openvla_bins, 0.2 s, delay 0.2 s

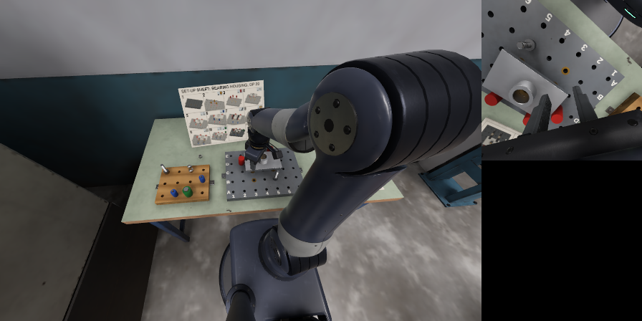R 61 11 656, 0 57 82, -51 71 -49, 37. Base. Head -5 55. Camera 695, 0 -57 -82

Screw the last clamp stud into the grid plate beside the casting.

90 126 130 128 99 87 85 128 128 128 128 128
